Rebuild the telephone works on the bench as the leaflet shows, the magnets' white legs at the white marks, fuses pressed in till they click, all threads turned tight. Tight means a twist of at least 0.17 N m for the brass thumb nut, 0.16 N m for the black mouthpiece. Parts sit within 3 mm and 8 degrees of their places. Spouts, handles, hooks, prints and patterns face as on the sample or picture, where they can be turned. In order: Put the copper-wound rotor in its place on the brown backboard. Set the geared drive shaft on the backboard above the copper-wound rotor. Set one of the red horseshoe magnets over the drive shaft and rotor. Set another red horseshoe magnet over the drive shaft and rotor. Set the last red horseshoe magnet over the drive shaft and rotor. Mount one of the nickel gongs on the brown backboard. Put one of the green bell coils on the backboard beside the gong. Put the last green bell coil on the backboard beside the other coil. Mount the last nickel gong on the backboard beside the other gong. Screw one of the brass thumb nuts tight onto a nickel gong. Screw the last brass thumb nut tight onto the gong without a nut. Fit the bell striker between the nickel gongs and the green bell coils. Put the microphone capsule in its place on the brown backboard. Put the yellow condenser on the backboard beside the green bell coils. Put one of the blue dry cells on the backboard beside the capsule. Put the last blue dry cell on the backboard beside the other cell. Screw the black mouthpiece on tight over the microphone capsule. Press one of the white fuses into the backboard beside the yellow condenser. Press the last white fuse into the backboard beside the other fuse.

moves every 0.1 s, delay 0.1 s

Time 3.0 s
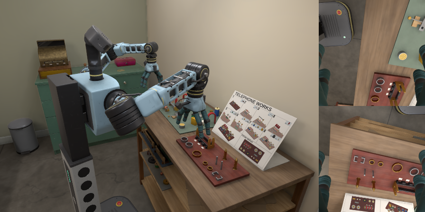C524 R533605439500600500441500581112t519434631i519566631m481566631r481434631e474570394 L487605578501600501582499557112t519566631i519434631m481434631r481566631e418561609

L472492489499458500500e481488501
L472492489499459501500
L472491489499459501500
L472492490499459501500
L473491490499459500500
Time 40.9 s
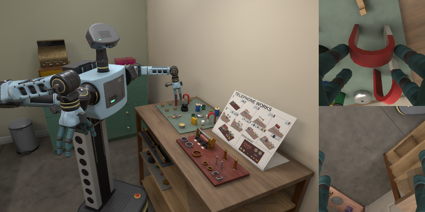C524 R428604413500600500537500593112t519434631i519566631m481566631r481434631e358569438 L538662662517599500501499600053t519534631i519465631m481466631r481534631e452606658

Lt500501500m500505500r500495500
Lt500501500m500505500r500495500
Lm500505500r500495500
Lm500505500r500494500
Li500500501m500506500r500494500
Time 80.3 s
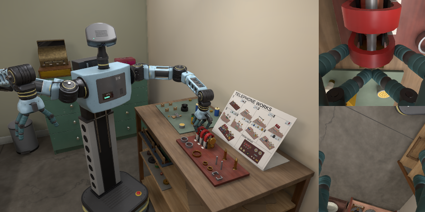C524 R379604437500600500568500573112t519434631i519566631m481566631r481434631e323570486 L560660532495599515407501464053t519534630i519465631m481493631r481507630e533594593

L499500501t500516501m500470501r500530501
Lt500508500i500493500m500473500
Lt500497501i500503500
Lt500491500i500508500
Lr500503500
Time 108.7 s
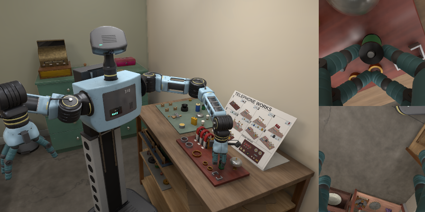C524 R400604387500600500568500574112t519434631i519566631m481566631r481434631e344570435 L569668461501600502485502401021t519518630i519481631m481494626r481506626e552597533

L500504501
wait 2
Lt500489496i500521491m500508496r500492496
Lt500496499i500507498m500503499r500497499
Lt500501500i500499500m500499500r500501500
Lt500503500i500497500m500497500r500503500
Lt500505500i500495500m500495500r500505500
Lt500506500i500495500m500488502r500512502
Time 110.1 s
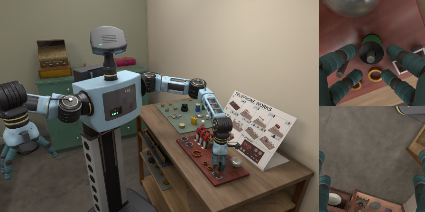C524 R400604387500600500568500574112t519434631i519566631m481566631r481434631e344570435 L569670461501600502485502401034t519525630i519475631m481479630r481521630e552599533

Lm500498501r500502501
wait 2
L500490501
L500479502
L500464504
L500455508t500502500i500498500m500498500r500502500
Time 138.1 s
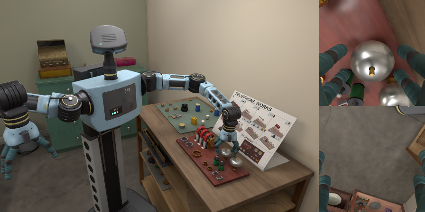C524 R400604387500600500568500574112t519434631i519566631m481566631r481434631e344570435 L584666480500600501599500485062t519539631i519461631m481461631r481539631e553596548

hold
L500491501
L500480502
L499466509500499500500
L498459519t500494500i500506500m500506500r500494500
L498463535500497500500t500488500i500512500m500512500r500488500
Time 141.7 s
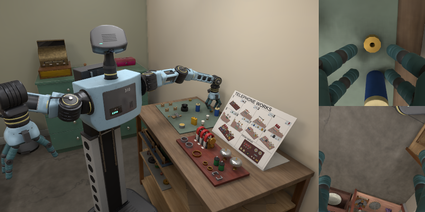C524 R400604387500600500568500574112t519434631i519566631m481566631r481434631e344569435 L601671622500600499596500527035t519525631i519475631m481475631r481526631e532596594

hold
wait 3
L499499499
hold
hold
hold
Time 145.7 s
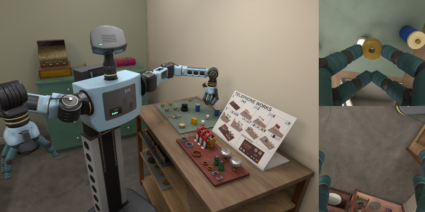C524 R400604387500600500568500574112t519434631i519566631m481566631r481434631e344570435 L588650595501600502586498550018t519517629i519483630m481494626r481506626e513593608

L489502431498481502500e517500491
L493503430498481501500e523500487
L495502430499481501500e528500482
L497502430499482501500t500486495i500524489
L499502430499482501500
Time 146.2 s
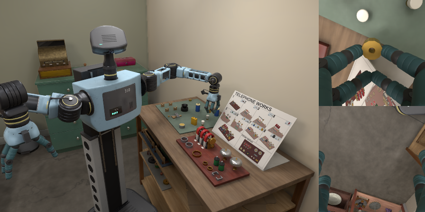C524 R400604387500600500568500574112t519434631i519566631m481566631r481434631e344570435 L585651565500600501569499573018t519517629i519483630m481494626r481506626e520593604

L501502430499482501500
L502502431499481501500
L503502432499482500500
L504502432499482500500
L505502432499482500500e532499452
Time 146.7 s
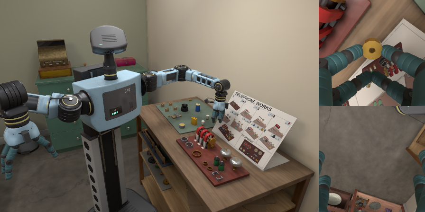C524 R400604387500600500568500574112t519434631i519566631m481566631r481434631e344570435 L587652534499600501546500589018t519517630i519483630m481494626r481506626e536593591

L506502432499482500500e530498448
L506501432500482500500e525497445
L506501432500482500500
L506500432499482500500
L506501433499481499500
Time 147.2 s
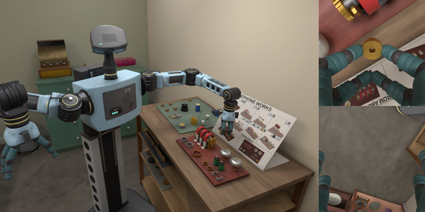C524 R400604387500600500568500574112t519434631i519566631m481566631r481434631e344570435 L591653504498600501520500598018t519517630i519483630m481494626r481506626e549593567

L506501433499481499500
L506502433499482499500
L506503436499483500500
L506506442500485500500
L504509457500488499500
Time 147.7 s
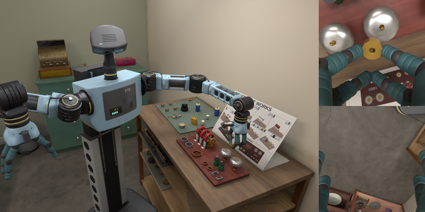C524 R400604387500600500568500574112t519434631i519566631m481566631r481434631e344570435 L595654474497600500492500600018t519517630i519483630m481494626r481506626e552594537

L502512473499492499500
L501509489
L501505498499499499500
hold
L500500501
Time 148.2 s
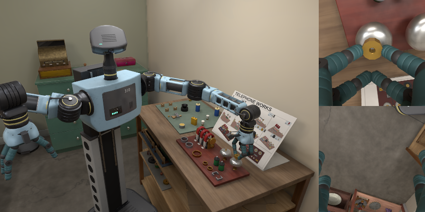C524 R400604387500600500568500574112t519434631i519566631m481566631r481434631e344570435 L596657462497600499480500598018t519517630i519483630m481494626r481506626e548596521

hold
hold
hold
hold
L500499503
hold
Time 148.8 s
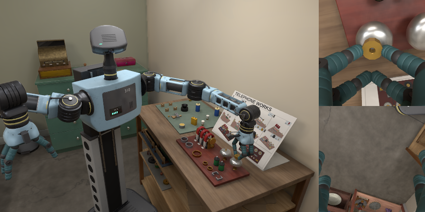C524 R400604387500600500568500574112t519434631i519566631m481566631r481434631e344570435 L597658462498600499480500598018t519517630i519483630m481494626r481506626e548596521

L500499503
hold
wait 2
L499502502
L499504503
L499508503
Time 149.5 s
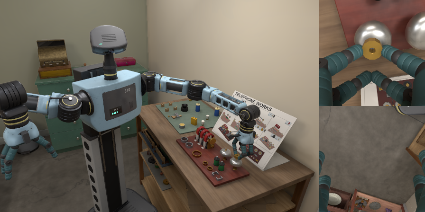C524 R400604387500600500568500574112t519434631i519566631m481566631r481434631e344570435 L597658462498600499480500598018t519517630i519483630m481494626r481506626e548596521

L500509502
L500508501
hold
hold
hold
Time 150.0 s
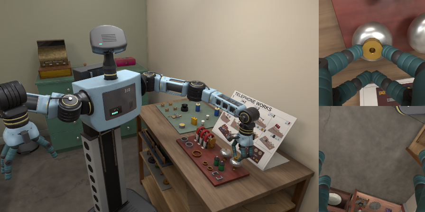C524 R400604387500600500568500574112t519434631i519566631m481566631r481434631e344570435 L597661463498600499480500598018t519517630i519483630m481494626r481506626e548598521

hold
L499500499500514500500
L499501496500529501500
L498501493501547501500
L497501491501559500500
L494500491500566500500
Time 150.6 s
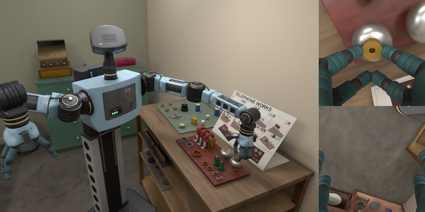C524 R400604387500600500568500574112t519434631i519566631m481566631r481434631e344570435 L597661461497600500509500600018t519517630i519483630m481494626r481506626e547598517

L492500492500569500500
L490501494500569500500
L489501496500569500500
L488500498500569500500
L488500500500569500500
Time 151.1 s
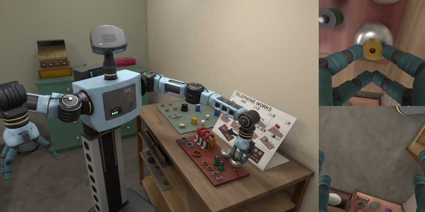C524 R400604387500600500568500574112t519434631i519566631m481566631r481434631e344570435 L594661457499600503590500544018t519518630i519483630m481494626r481506626e545598514

L488500503500569500500
L489500505500569501500
L490500508500568501500
L491500510500568501500
L493500511499568501500
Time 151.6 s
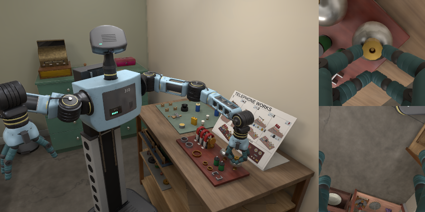C524 R400604387500600500568500574112t519434631i519566631m481566631r481434631e344570435 L589661458502600503583500444018t519518630i519483630m481494626r481506626e548597521

L495500512500569501500
L498500513500569501500
L500500513500568500500
L502500513500568501500
L505500512500568501500e503497510
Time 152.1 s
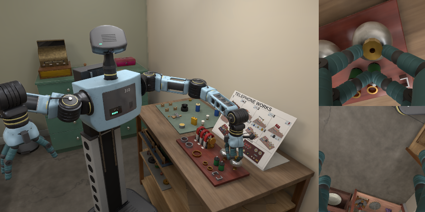C524 R400604387500600500568500574112t519434631i519566631m481566631r481434631e344570435 L587661462503600501493501400018t519518630i519483630m481494626r481506626e551597530

L507500511500569501500
L509500509500569500500
L510500507500569500500
L511500505500568500500
L511500502500568500500
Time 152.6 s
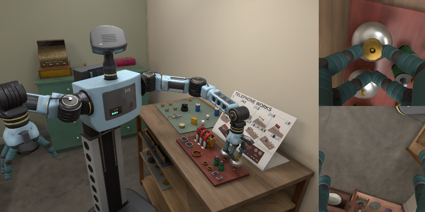C524 R400604387500600500568500574112t519434631i519566631m481566631r481434631e344570435 L590661466502600498410501457018t519518630i519483630m481494626r481506626e552596534

L511500500500567500500
L509500498500560500500
L507500498500549500500
L504500499500530500500
hold
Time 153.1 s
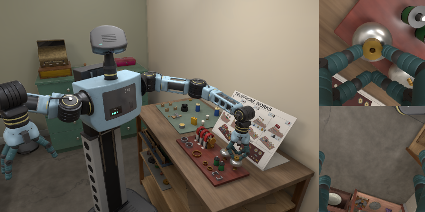C524 R400604387500600500568500574112t519434631i519566631m481566631r481434631e344570435 L594661466499600497412500548018t519518630i519483630m481494626r481506626e551597530

L500500501
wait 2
Lt500489497i500518493m500507497r500493497
Lt500496499i500506498m500502499r500498499
Lt500501500i500499500m500499500r500501500
L499500501500501500500t500503500i500497500m500497500r500503500
Lt500504500i500497500m500497500r500503500
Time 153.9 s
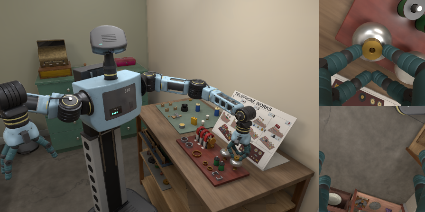C524 R400604387500600500568500574112t519434631i519566631m481566631r481434631e344570435 L595661466498600498418500558021t519519630i519482630m481493626r481507626e551598529

hold
Lt500500499
Lt500499500i500499500m500493502r500508502
L499499502500497499500t500500501i500498501m500490504r500511504
L497499502501485499500t500502501m500489504r500511504
L495499503503470499500t500502501i500498501m500491503r500509503
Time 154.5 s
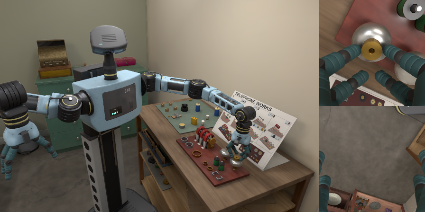C524 R400604387500600500568500574112t519434631i519566631m481566631r481434631e344570435 L594661466499600498418500558026t519521630i519479630m481486628r481514628e551598529

L492499503502452499500
L490499503501440499500i500499500m500496501
L489499501500432499500
L488499499500430500500r500501500
L489499497499429500500r500501500e501497499
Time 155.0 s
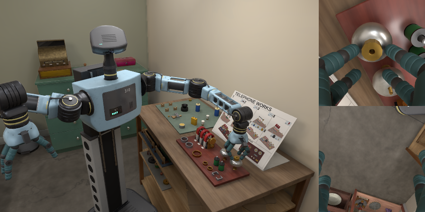C524 R400604387500600500568500574112t519434631i519566631m481566631r481434631e344570435 L591661466501600500400501491030t519523631i519477631m481477631r481522631e551597531

L490500495499429500500
L492500493499429500500
L493500492500429500500
L496499491500429500500
L498499490500429500500
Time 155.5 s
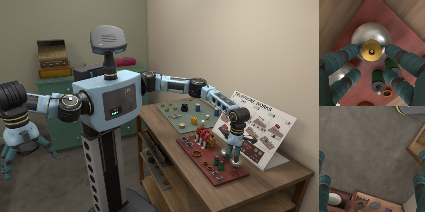C524 R400604387500600500568500574112t519434631i519566631m481566631r481434631e344570435 L587661463500600500461500408030t519523631i519477631m481477631r481523631e551596531

L501500490499429500500
L503500490499429500500
L505500492500429499500
L507499493500429499500
L509499495500429499500
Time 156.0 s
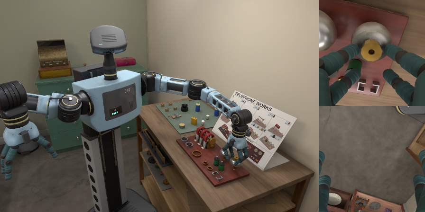C524 R400604387500600500568500574112t519434631i519566631m481566631r481434631e344570435 L588661459500600500564500423030t519523631i519477631m481477631r481523631e549597524

L510499497499429500500
L510499500499429500500
L510500502500429500500
L511500505500429499500
L510500506500429499500
